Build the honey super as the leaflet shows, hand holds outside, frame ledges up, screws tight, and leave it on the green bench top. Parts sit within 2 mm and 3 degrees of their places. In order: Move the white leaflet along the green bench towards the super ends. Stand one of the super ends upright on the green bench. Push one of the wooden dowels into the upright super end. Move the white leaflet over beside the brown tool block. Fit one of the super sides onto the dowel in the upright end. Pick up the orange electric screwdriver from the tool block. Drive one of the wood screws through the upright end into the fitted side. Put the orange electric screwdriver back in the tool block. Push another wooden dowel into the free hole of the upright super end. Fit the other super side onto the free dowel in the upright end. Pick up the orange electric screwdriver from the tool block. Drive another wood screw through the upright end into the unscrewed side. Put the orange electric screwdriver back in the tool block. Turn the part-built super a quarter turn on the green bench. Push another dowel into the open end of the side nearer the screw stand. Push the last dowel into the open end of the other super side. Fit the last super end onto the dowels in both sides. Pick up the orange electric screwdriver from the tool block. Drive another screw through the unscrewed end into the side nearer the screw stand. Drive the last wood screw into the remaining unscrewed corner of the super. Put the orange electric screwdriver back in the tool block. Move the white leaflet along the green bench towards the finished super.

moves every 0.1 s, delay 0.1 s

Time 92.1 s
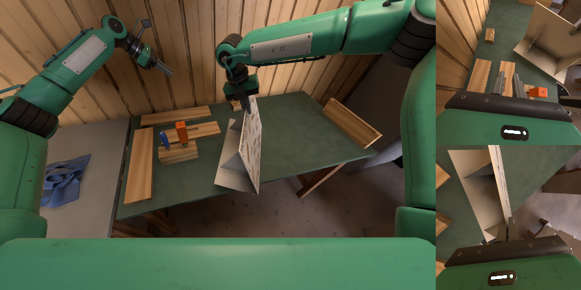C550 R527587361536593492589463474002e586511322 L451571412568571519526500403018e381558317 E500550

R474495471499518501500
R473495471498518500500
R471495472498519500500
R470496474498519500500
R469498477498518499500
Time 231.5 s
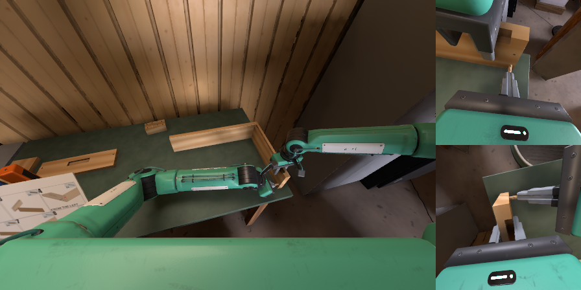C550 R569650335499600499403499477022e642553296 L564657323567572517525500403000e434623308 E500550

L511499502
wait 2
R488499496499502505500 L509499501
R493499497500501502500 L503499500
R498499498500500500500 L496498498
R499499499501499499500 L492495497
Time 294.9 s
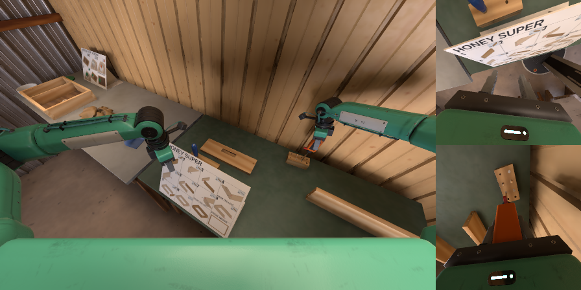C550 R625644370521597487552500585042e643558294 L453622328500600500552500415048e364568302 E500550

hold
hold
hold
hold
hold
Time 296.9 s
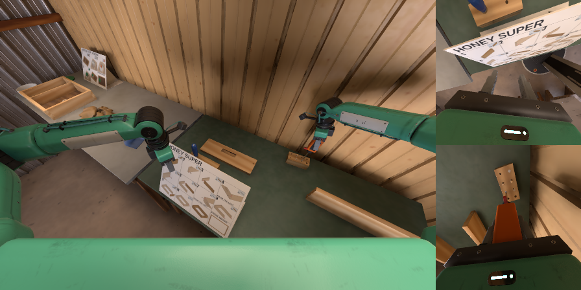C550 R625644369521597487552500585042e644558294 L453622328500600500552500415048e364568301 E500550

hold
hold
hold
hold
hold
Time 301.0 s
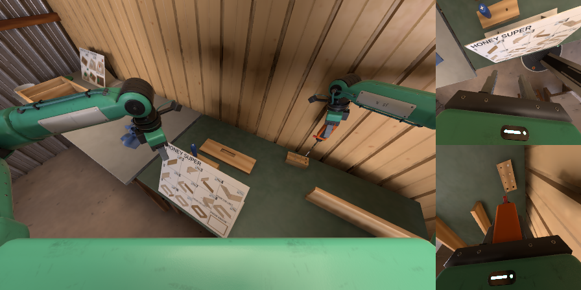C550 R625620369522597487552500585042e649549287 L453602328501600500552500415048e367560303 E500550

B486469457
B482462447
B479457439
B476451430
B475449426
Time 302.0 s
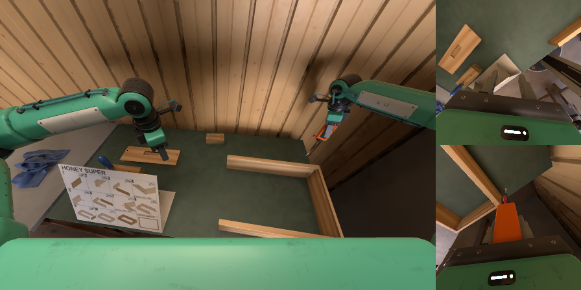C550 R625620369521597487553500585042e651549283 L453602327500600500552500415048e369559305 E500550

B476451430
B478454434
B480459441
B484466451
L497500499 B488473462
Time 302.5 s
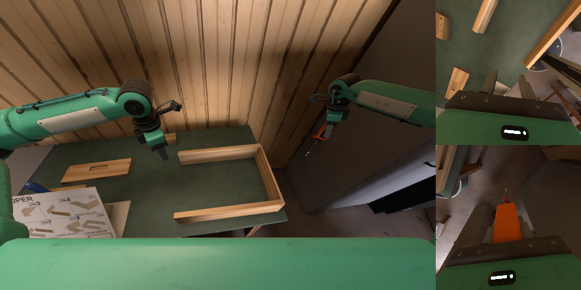C550 R624620369521597487553500585042e645549290 L452602328500600500552500415048e362560302 E500550

B491481473
B495488484
hold
hold
hold
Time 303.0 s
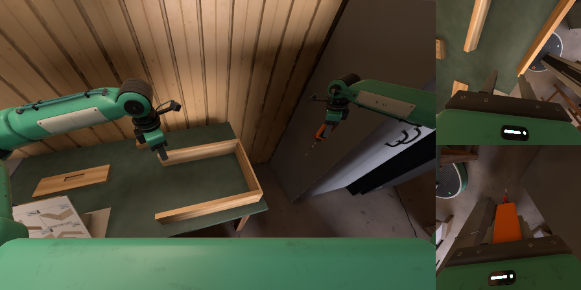C550 R624620369521597487552500585042e645549291 L452602328500600500552500415048e362560302 E500550

hold
hold
hold
hold
hold
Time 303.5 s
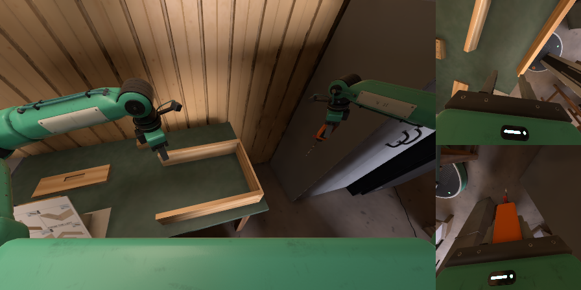C550 R625620369521597487553500585042e646549290 L453602328500600500552500415048e363560302 E500550

R497504494498497506500 L516511495500502500500
R497511488497494513500 L534522490500504500500
R499516486497493517500 L545527488500505500500
R499516485497493517500 L546525488500505500500
R498516485497494516500 L544524488500505500500
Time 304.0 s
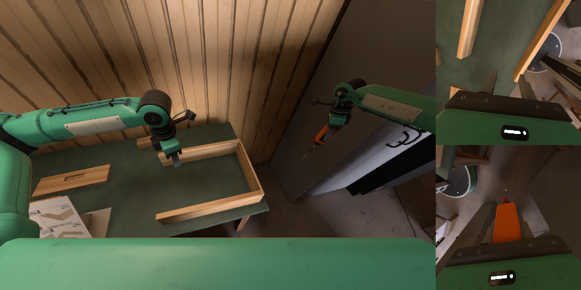C550 R624626365504599484544512589042e649553285 L467611324500600500547500412048e377566314 E500550

R496515485498493517500 L543524487501506499500
R496515486498493517500 L542524488501506499500e542515522
R497515485499493517500 L543525488500505499500e544515520
R497516485500494516500 L543524488500505499500
R498517485500494516500 L543525488500505499500
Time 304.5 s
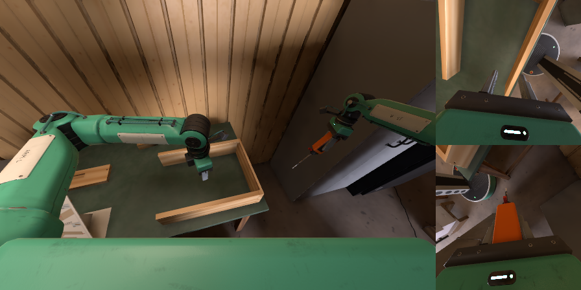C550 R623634358479596480528526592042e651557280 L488623319500600500539500408048e395573324 E500550

R496516485500494517500 L542527488500505500500
R496516485501494517500 L541528489500505500500
R496517484501494517500 L539531489501505499500
R496517485502494517500 L536532490501505499500
R494518485502495517500 L532536490500505499500
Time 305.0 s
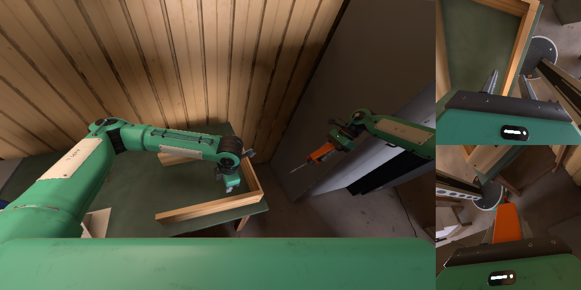C550 R621644351454585476509531595042e653564276 L510638314500600500530500405048e418583329 E500550

R494518485503495517500 L526539492500505499500
R493518485503495517500 L515539495
R493517485503496517500 L504534498e507514495
R492518485504496517500e494517506 L499521498e502507497
R491517486504497517500 L498507499e501502499
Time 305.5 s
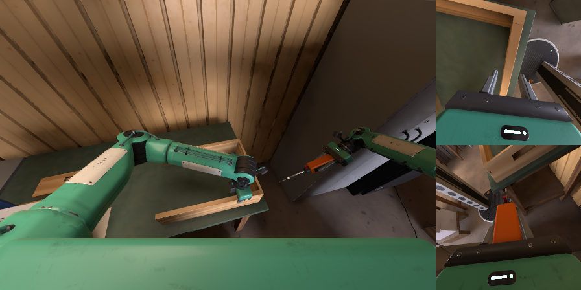C550 R618655343431568475491527596042e652572275 L522658311500600500524500403048e430594327 E500550

R490518486505497517500 Le501500500
R490518486505497517500
R489518487505498517500
R487518488505498517500
R485518488506499517500
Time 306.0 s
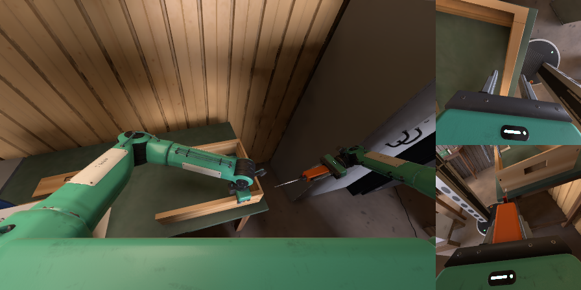C550 R614665337414545476480514597042e648583277 L522660311500600500524500403048e430594327 E500550

R484517489505499516500
R479517489504499512500
R475516491502500507500
R481510494
R490504496
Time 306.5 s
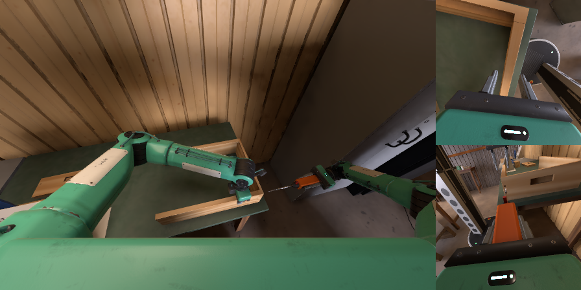C550 R603676331406524477477501597042e642597278 L522660311501600500524500403048e430594327 E500550

R496499498
hold
hold
hold
hold
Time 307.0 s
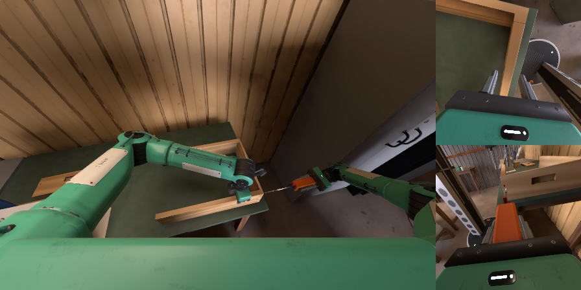C550 R602677331406525477477501597042e642597278 L522660311500600500524500403048e430594327 E500550

hold
hold
R500498498 L500498499
hold
L500499500
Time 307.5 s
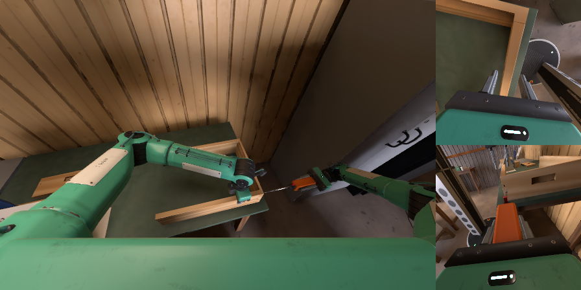C550 R602677331406525477477501597042e642597278 L522660311501600500524500403048e430594327 E500550

hold
L499499499
L499501498
L499511498500501500500
L499522499500502500500
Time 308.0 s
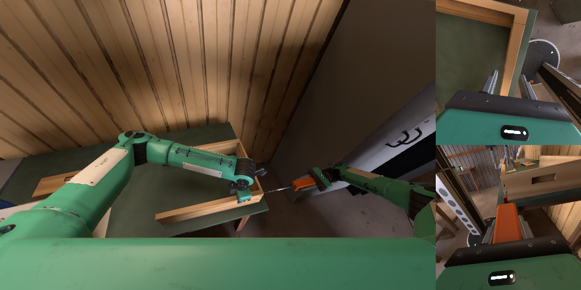C550 R602677331406525477477501597042e642597278 L522660311501600500524500403048e430594327 E500550

L499527499
L499528499
L499528498
L498526498
L499516499
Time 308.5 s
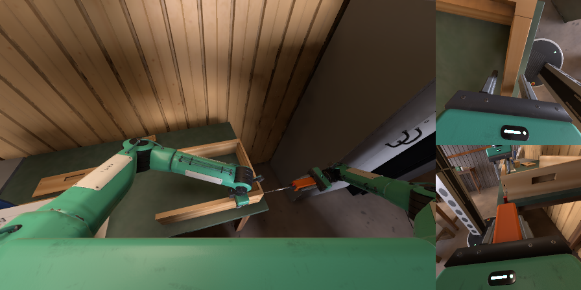C550 R602677331406525477477501597042e642597278 L522674311500600500523500403048e431601324 E500550

hold
hold
L499499498500500500460
L499499499500500500460
L499499499500500500467
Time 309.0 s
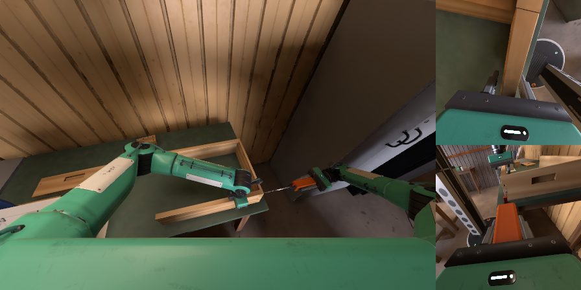C550 R602677331406525477477501597042e642597278 L522678311500600500523500403033e431603322 E500550

hold
hold
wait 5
R493496495
R487493492
R487494492
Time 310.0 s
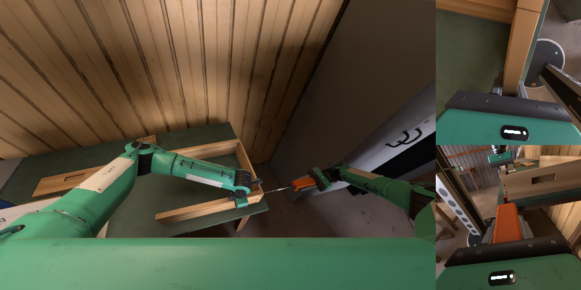C550 R600677330406525477477501597042e643595276 L522678311500600500523500403022e431603322 E500550

R489496495
R491498497
R491498497e499499504
R491498497
R489498497
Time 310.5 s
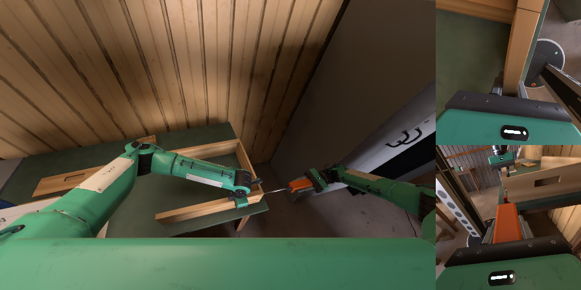C550 R596676328406525477477501597042e644594276 L522678311500600500523500403022e431603322 E500550

R489499497
R490498496
R493498497
hold
hold
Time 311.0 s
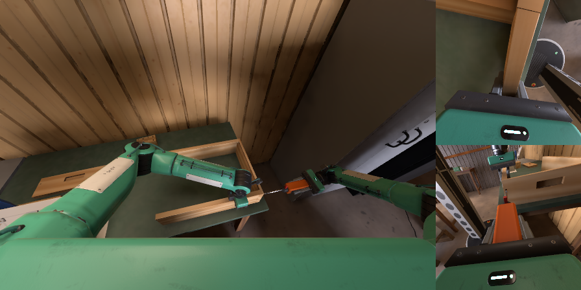C550 R591676327406525477477501597042e645594275 L522678311500600500523500403022e431603322 E500550

hold
hold
R496498498 L501499499
R494498498 L503499500
R491498497 L505499500
R489499497501499501500 L507499501
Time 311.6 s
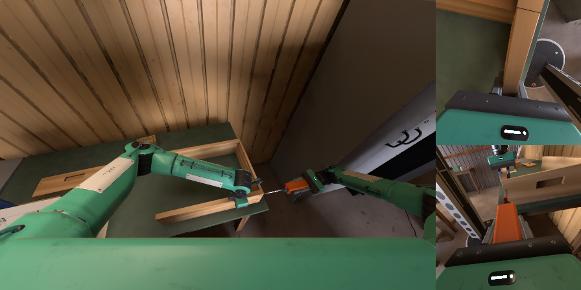C550 R591676327406525478477501597042e645594275 L522678311500600500523500403022e432603322 E500550

R487499496500499501500 L508499501
hold
R486500496 L509499501
R485500496
hold
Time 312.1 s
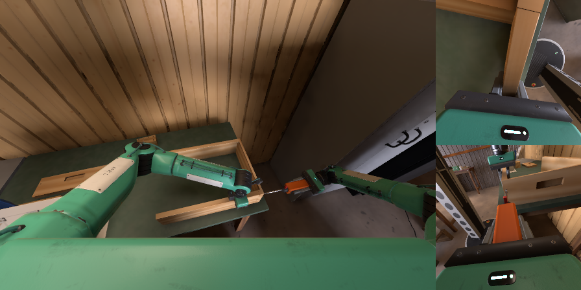C550 R591676327406525478477500597042e646594275 L523678312500600500523500403022e432604323 E500550

R484500496 L510499501
R484500496
R483500496 L511499502
hold
hold
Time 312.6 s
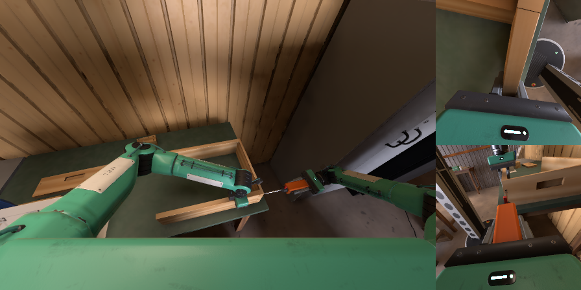C550 R591676327406525478477500597042e646594275 L523678312500600500523500403022e432604323 E500550

hold
R484500496
hold
R484500496
hold
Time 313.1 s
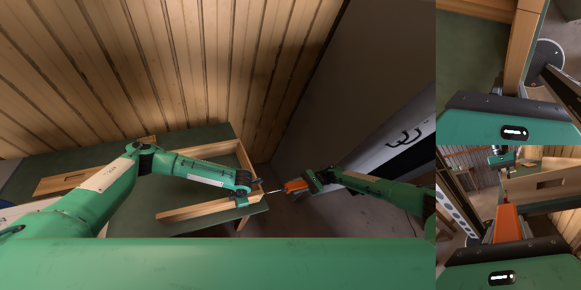C550 R590676327406525478477500597042e646594275 L523678312500600499523499403022e432604323 E500550

R484500495
hold
hold
hold
R485500496
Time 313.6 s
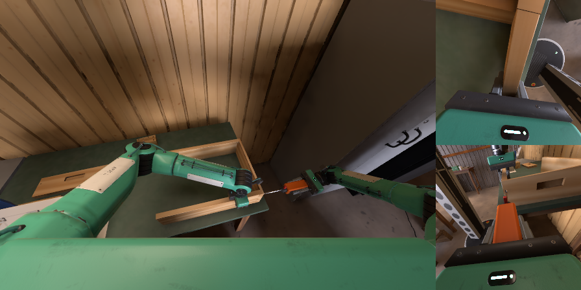C550 R590676327406525478477500597042e646594275 L523678312500600499523499403022e433604323 E500550

R485500496
R485500496
hold
R485500496
hold
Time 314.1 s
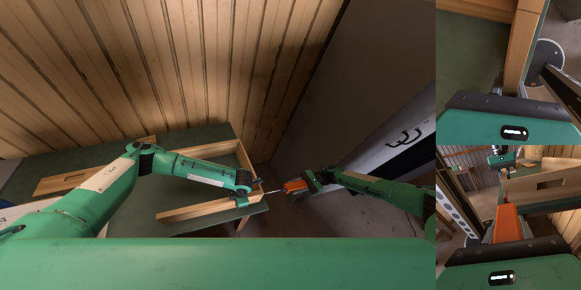C550 R590676327406525478477499597042e646594275 L523678312500600499523499403022e433604323 E500550

R485500495
hold
hold
R485500496
L510499501
